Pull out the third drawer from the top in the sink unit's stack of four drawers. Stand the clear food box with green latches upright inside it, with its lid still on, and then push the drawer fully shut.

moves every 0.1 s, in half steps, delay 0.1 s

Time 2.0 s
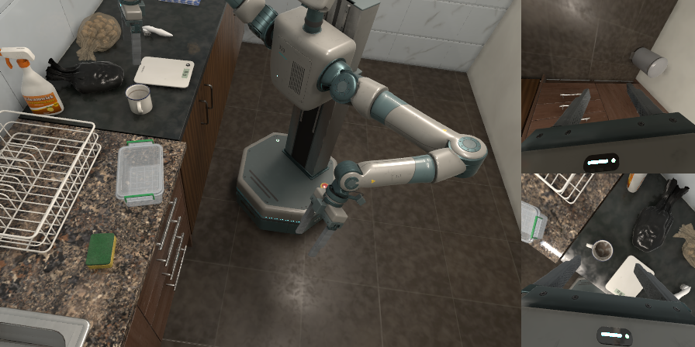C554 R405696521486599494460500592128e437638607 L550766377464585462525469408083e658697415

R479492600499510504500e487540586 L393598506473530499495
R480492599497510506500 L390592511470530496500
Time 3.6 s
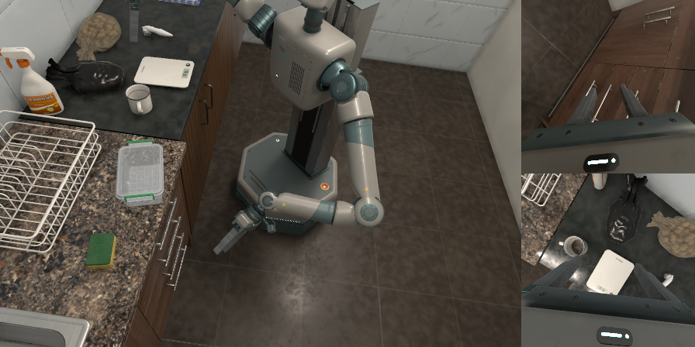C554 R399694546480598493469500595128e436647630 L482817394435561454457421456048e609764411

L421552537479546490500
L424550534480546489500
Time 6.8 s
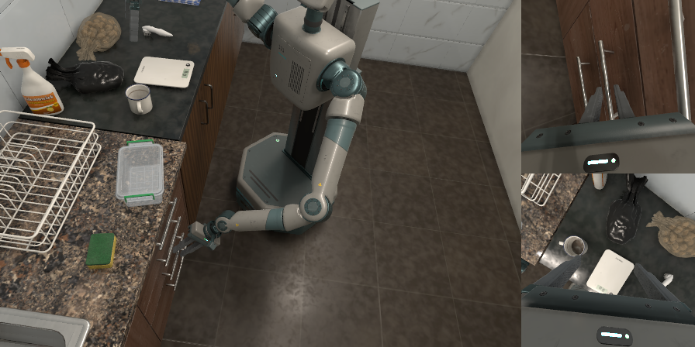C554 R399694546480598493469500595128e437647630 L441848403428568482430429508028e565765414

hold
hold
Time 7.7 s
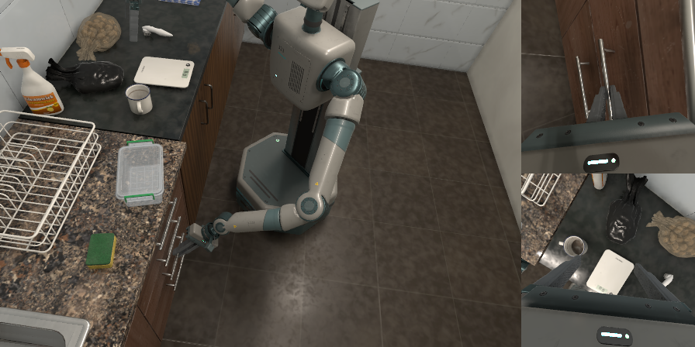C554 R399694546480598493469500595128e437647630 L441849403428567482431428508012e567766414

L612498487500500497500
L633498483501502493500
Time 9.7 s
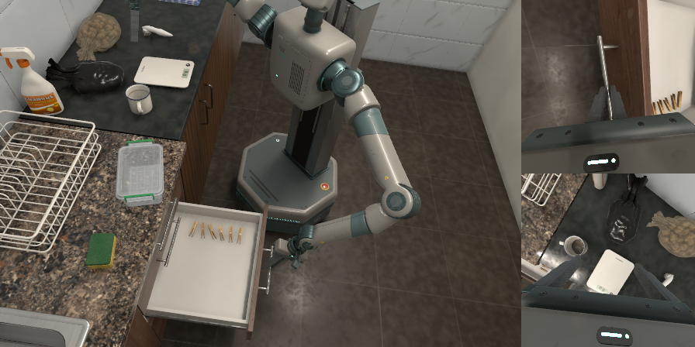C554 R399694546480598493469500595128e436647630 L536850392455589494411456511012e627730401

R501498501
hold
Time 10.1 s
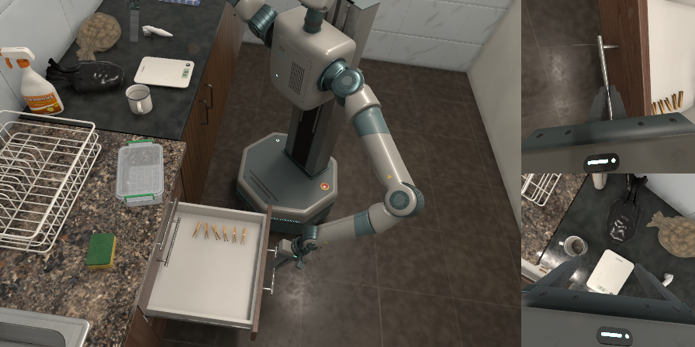C554 R399694546480598493469500595128e436647630 L538850392456589494411456511012e628729401

L506500500500500497516
hold
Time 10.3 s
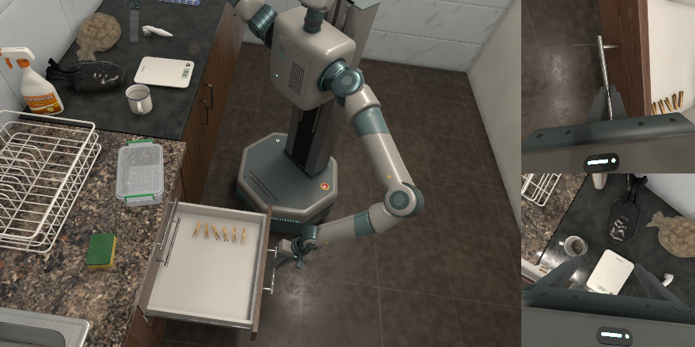C554 R399694546480598493469500595128e436647630 L538850392456590494411457511012e628729401

hold
hold
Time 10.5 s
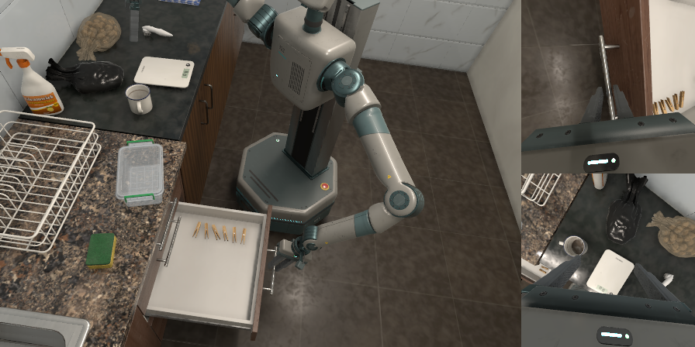C554 R399694546480598493469500595128e436647630 L539850392457590494410457511028e628729401

L506488503
L516468504499500499500
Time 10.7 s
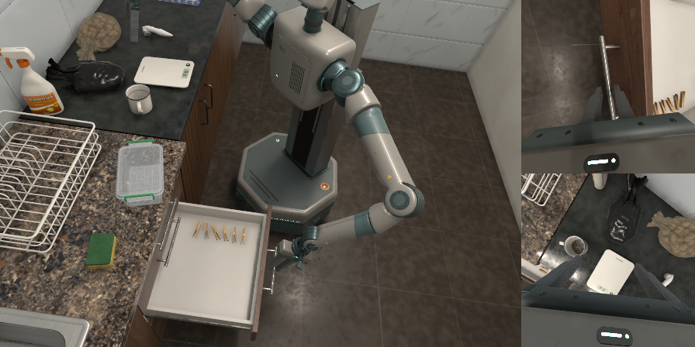C554 R399694546480598493469500595128e436647630 L539850392457590494410458511028e628729401

L527446504
L534426508499498496500
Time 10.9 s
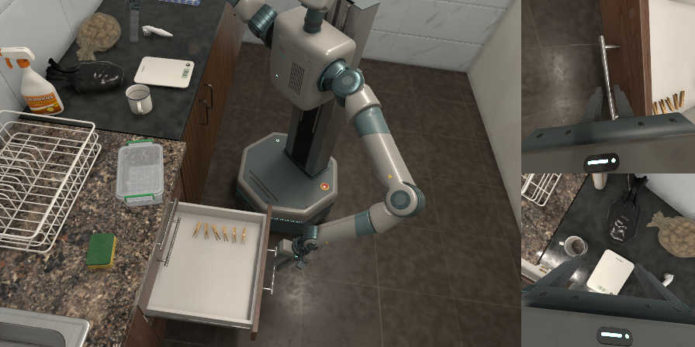C554 R399694546480598493469500595128e436647630 L540848392457590494410458511028e631727401

L528408517501500493500
L517392531504500490500
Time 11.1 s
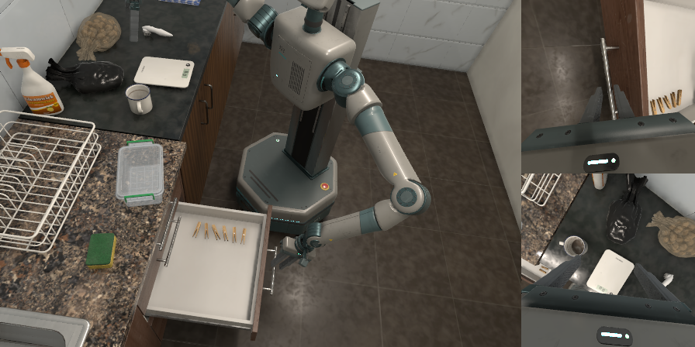C554 R399694546480598493469500595128e436647630 L543842393458591493409459510028e635723403

L494380545507502490500
L475378557511502489500
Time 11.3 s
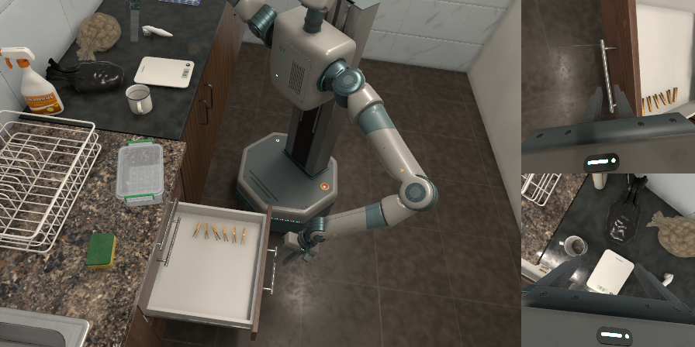C554 R399694546480598493469500595128e436647630 L544836394460591494409461510028e637721403

L456382564511502489507e484472490
L442388567513502487500
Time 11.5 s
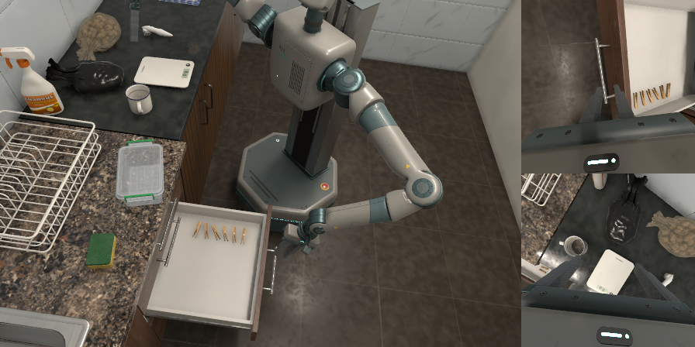C554 R399694546480598493469500595128e436647630 L542823399463593497407464509029e639717403

L432394571513504487511
L427398571511504489500
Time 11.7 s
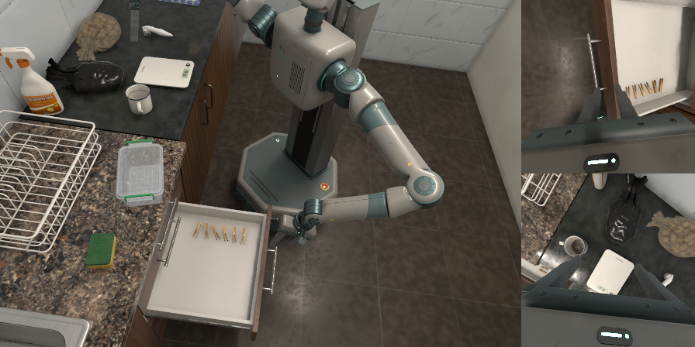C554 R399694546480598493469500595128e436648630 L537815405466594500406467509045e635715402

L424402571511502489510
L421404571510502490500
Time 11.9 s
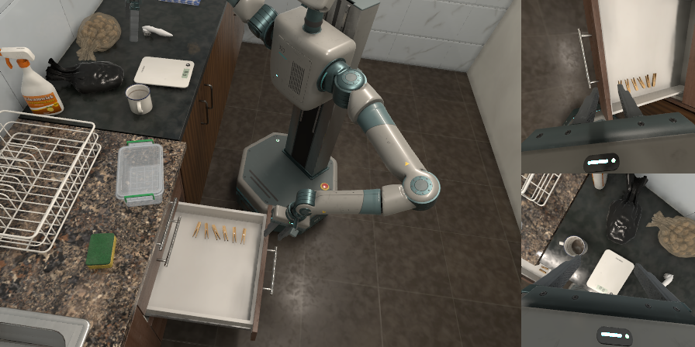C554 R399694546480598493469500595128e436648630 L531807410470595503405469509055e630714399

L418406571510502490510e397474468
L417406572507502490500e390470469
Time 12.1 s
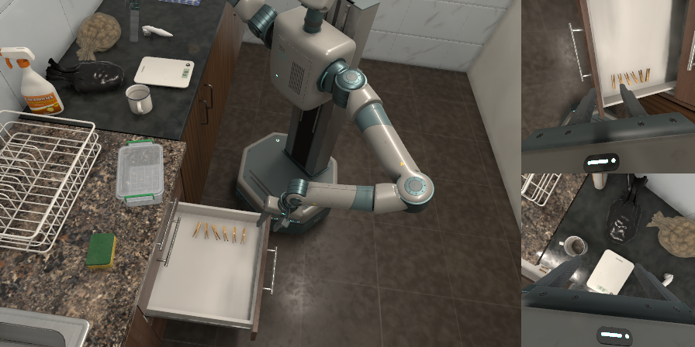C554 R399694546480598493469500595128e436647630 L524799416472596506404472508065e622713397

Re503494497 L417408572507500490510
L417410572506500489500
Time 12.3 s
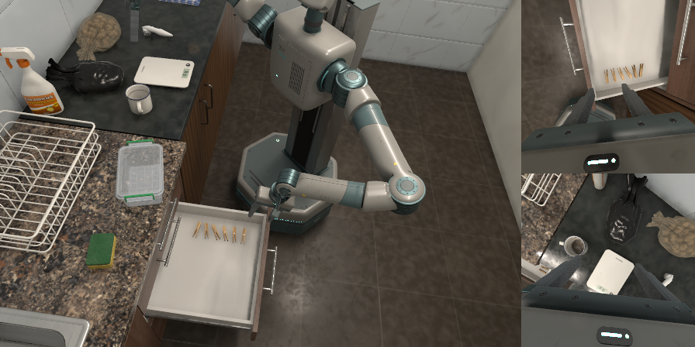C554 R399694546480598493469500595128e437648630 L517792421475596508404474508075e613710394

L417410572504500490510
L415412571501500490500
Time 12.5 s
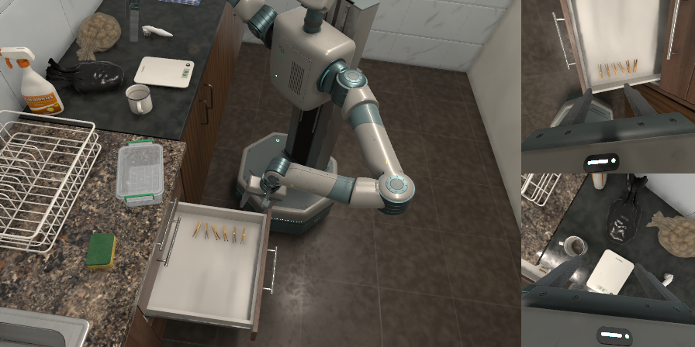C554 R399694546480598494469500595128e437647630 L511784427478597510403477507085e603707393

L415412571499498490511
L414414572499498490500
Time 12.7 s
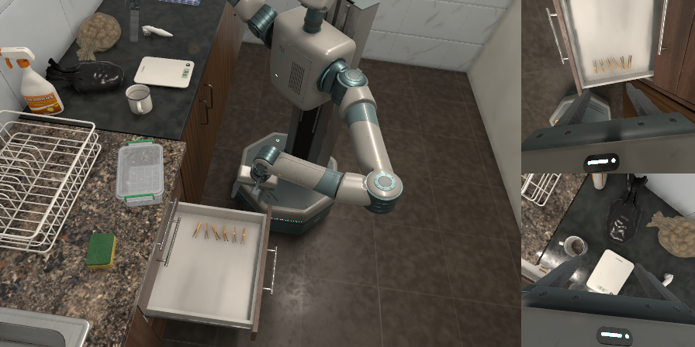C554 R399694546480598494469500595128e437647630 L504778433481598510402480507096e592703392

L412414571496496490510
L412416571494496492500
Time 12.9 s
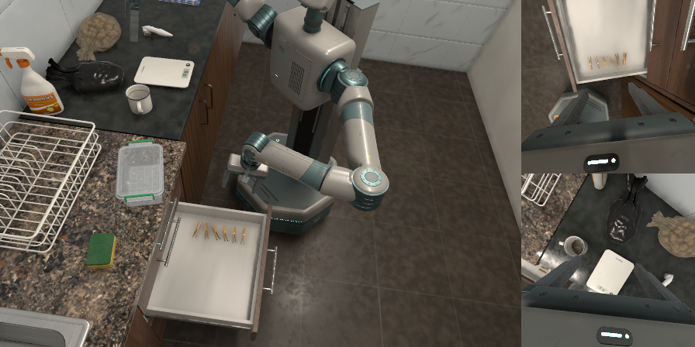C554 R399694546480598493469500595128e437647630 L497771438484598509402483506106e580699393

L411418569492494492511e354432538
L408420569489494492500
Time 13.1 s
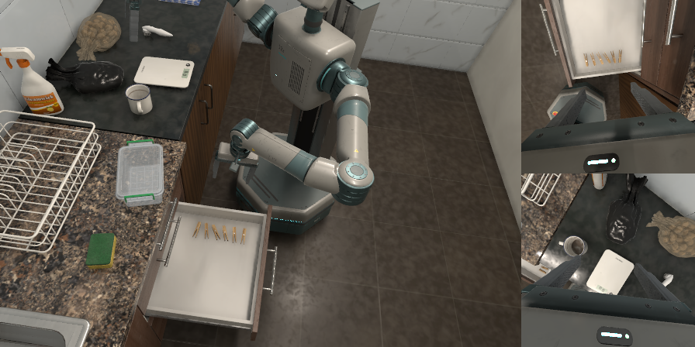C554 R399694546480598493469500595128e437647630 L491766442486599508401485506107e574697394

L405422567487494490510
L402424564484492490500
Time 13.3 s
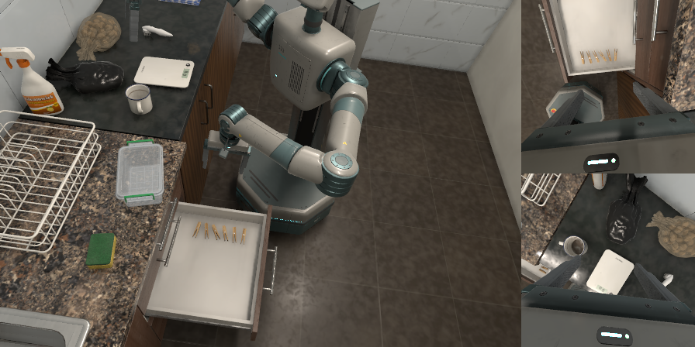C554 R399694546480598493469500595128e437647630 L482758449489599504401489504127e557688400

L400426561483492492500
L395430557479490493500
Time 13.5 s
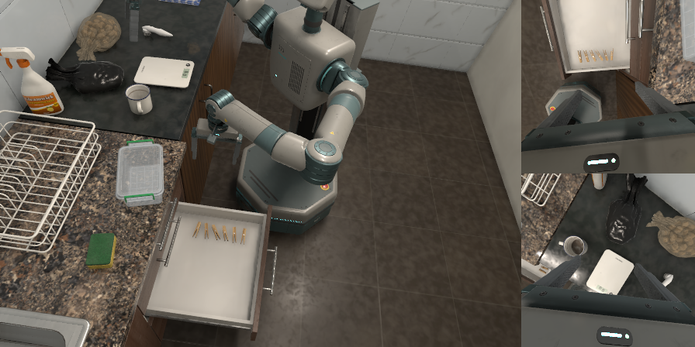C554 R399694546480598493469500595128e437647630 L474752454492600500400492502128e545683406

L391434552476490493500e366436606
L385440544472488492500e369438620
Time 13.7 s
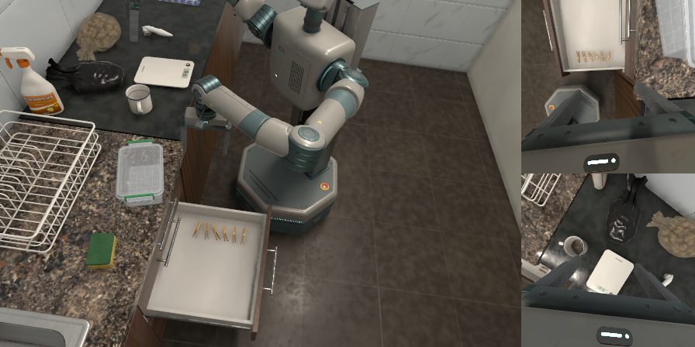C554 R399694546480598493469500595128e437647630 L465746459495600494400495500128e534678414

L381444531469486492500
L378448520466486492500
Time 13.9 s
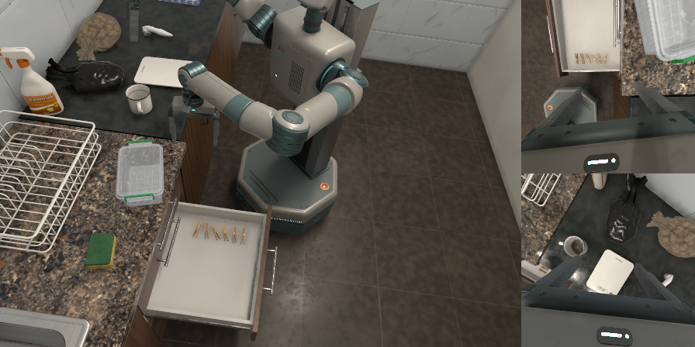C554 R399694546480598493469500595128e437647630 L456742462498599486400497497128e524673425

L374452504463484494500
L371454487460484494500
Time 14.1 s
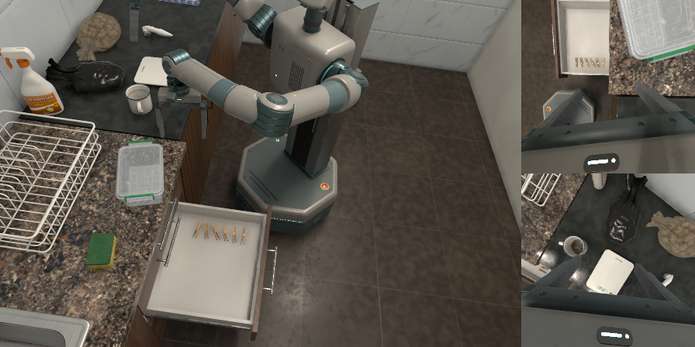C554 R399694546480598493469500595128e437647630 L446738464502597477400500493128e514670436

L377456470459486496500
L388460456459488496500
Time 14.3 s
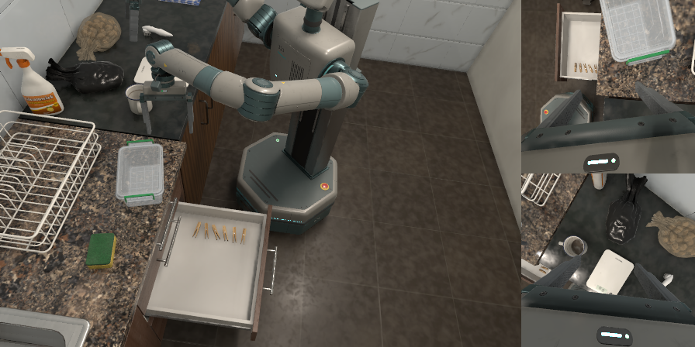C554 R399694546480598493469500595128e437647630 L435734463505594467401501488128e505670449

L408464451462490496500
L432472452469492497500
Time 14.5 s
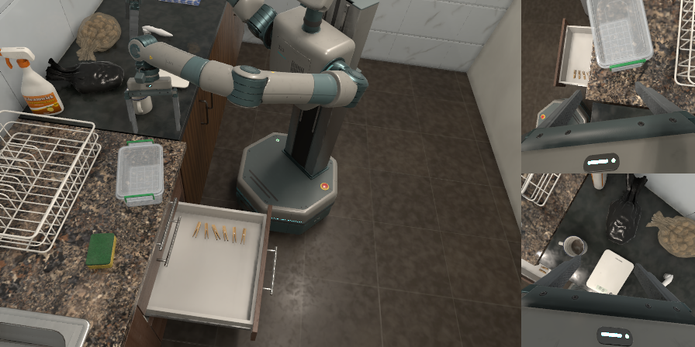C554 R399694546480598493469500595128e437647630 L426731460508590458401502485128e499672461

L456480462477494497500
L479488473
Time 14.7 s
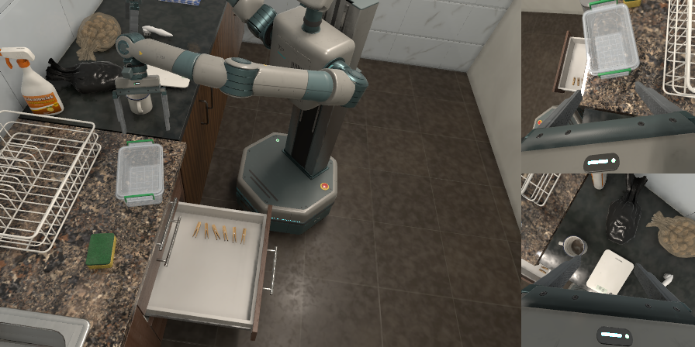C554 R399694546480598493469500595128e437647630 L420729457511586451402502482128e495674469

hold
L500496492
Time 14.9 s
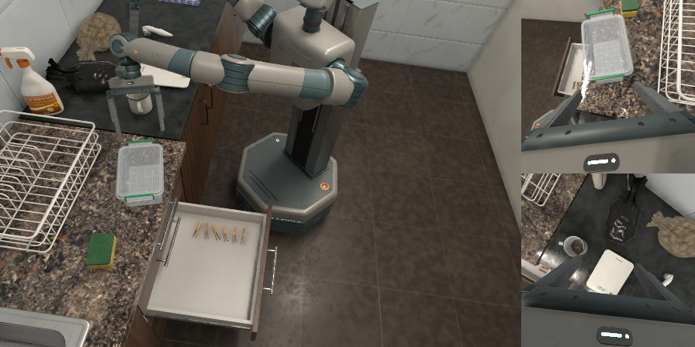C554 R399694546480598493469500595128e437646630 L418728455512585448402502481128e494675472

hold
hold
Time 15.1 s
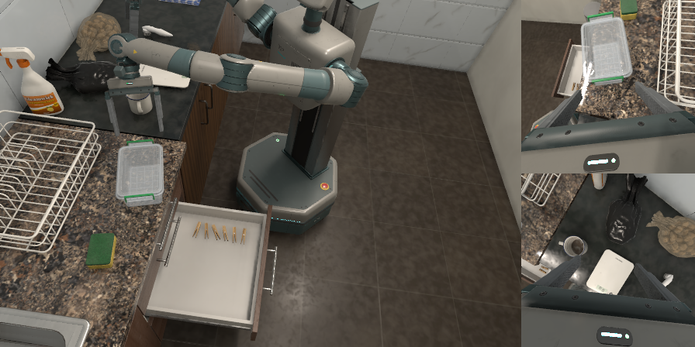C554 R399694546480598493469500595128e437646630 L418728454512584447402502481128e494675472

L503518486499500501500
L506538472499502504500e501512473
